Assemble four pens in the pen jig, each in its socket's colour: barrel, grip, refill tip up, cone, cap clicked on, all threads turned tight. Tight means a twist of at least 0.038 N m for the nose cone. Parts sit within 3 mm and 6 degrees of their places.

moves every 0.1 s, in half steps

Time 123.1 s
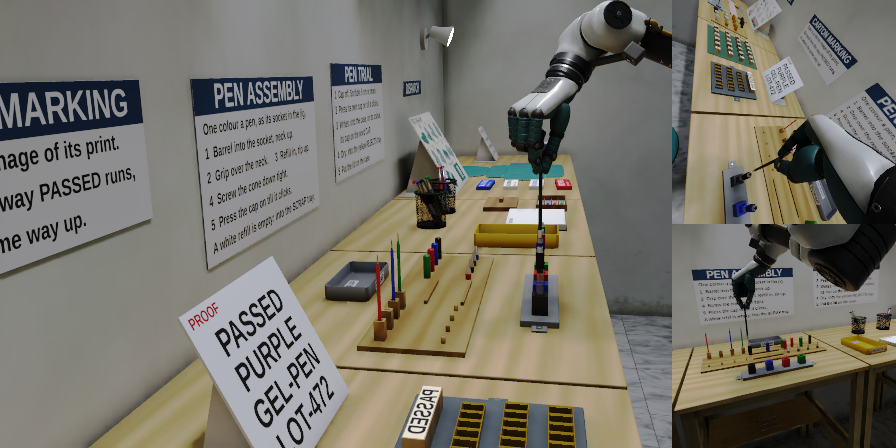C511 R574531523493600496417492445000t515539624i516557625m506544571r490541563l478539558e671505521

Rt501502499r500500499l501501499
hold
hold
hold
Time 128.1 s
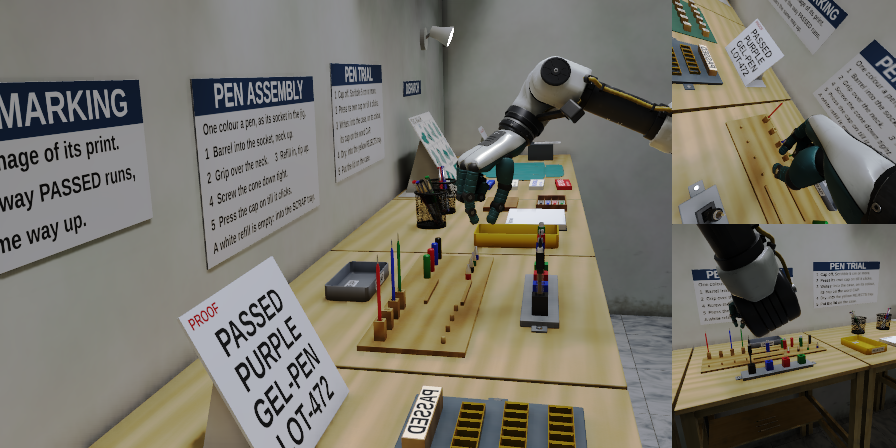C511 R549550526491600497404491472006t515532624i516562625m506544574r490540566l478539559e643524497

R392502510500538500500
R392500510502538501500
R394500508503538499500
R405502506503532499500
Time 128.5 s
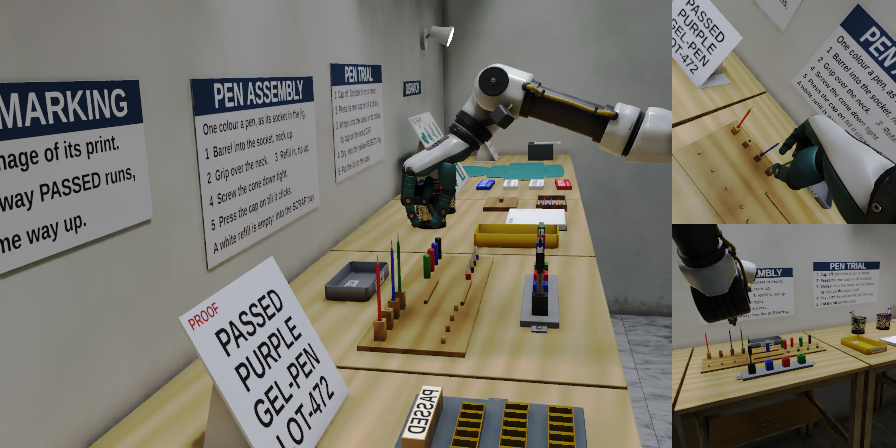C511 R527551528491600499400491499006t515532624i516562625m506544574r490540566l478539559e620519487

R425506505503526499500
R455512503502516501500
R483516501502508501500
R498512499
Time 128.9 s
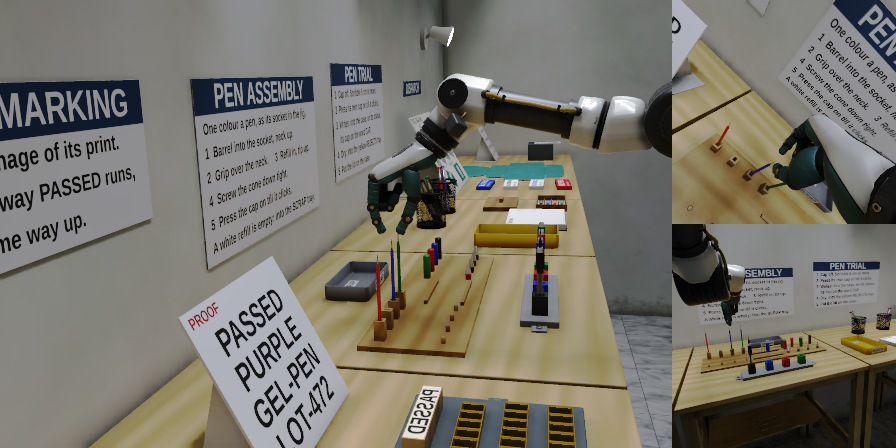C511 R516554528492600500401492511006t515532624i516562625m506544574r490540566l478539559e610512484

hold
hold
hold
hold
hold
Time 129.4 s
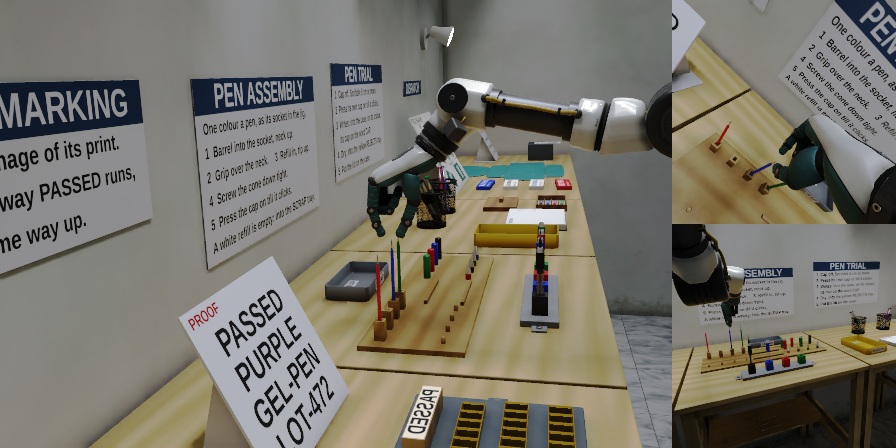C511 R516555528491600501401491511006t515532624i516562625m506544574r490540566l478539559e610512483

hold
R502514497
R502532497
R502540497
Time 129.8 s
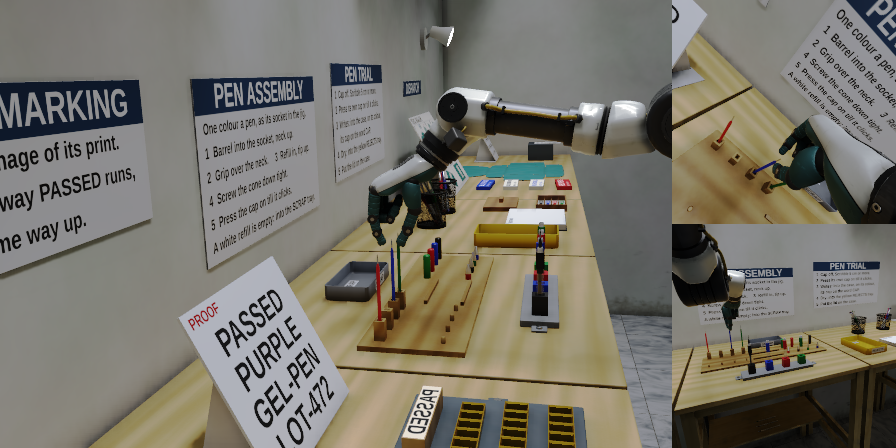C511 R516559528491600501401491511006t515532624i516562625m506544574r490540566l478539559e610513483

R501534498
R501520498
hold
hold
hold
